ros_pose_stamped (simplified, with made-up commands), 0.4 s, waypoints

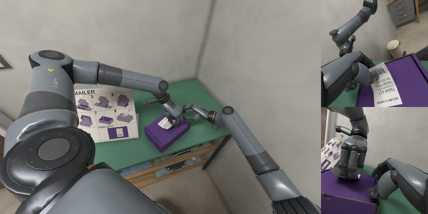R 568 161 96, -26 64 -72, 42 75 52, 36, tips 17 21 123, 26 73 125, 6 74 124, -15 73 121. L 486 194 106, 1 -3 -100, -4 100 -3, 0, tips 17 -42 123, 25 -58 124, 6 -59 124, -13 -41 60. Base. Head 32 45. Camera 118 43 618, 60 37 -71, 53 -85 0
right_pose: {position: {x: 0.5681, y: 0.1608, z: 0.0964}, orientation: {x: -0.161, y: -0.914, z: -0.316, w: 0.195}}
right_gripper: {position: 0.0358}
right_thumb: {thumb_x: 0.0171, thumb_y: 0.0209, thumb_z: 0.1232}
right_index: {index_x: 0.0259, index_y: 0.0730, index_z: 0.1245}
right_middle: {middle_x: 0.0056, middle_y: 0.0735, middle_z: 0.1243}
right_ring: {ring_x: -0.0149, ring_y: 0.0733, ring_z: 0.1208}
left_pose: {position: {x: 0.4864, y: 0.1941, z: 0.1064}, orientation: {x: -0.022, y: 1.000, z: -0.014, w: 0.007}}
left_gripper: {position: 0.0000}
left_thumb: {thumb_x: 0.0172, thumb_y: -0.0425, thumb_z: 0.1226}
left_index: {index_x: 0.0245, index_y: -0.0583, index_z: 0.1235}
left_middle: {middle_x: 0.0056, middle_y: -0.0594, middle_z: 0.1236}
left_ring: {ring_x: -0.0133, ring_y: -0.0410, ring_z: 0.0599}
base: {forward: 0.0000, left: 0.0000, turn_left: 0.000}
head: {pan: 0.556, tilt: 0.786}

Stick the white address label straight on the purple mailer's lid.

right_pose: {position: {x: 0.5671, y: 0.1614, z: 0.0904}, orientation: {x: -0.160, y: -0.914, z: -0.316, w: 0.195}}
right_gripper: {position: 0.0454}
right_thumb: {thumb_x: 0.0140, thumb_y: 0.0119, thumb_z: 0.1237}
right_index: {index_x: 0.0258, index_y: 0.0727, index_z: 0.1245}
right_middle: {middle_x: 0.0056, middle_y: 0.0737, middle_z: 0.1244}
right_ring: {ring_x: -0.0154, ring_y: 0.0732, ring_z: 0.1208}
left_pose: {position: {x: 0.4872, y: 0.1998, z: 0.1218}, orientation: {x: -0.021, y: 0.999, z: 0.032, w: 0.022}}
left_thumb: {thumb_x: 0.0171, thumb_y: -0.0459, thumb_z: 0.1208}
left_index: {index_x: 0.0246, index_y: -0.0570, index_z: 0.1232}
left_middle: {middle_x: 0.0056, middle_y: -0.0587, middle_z: 0.1231}
left_ring: {ring_x: -0.0133, ring_y: -0.0423, ring_z: 0.0573}
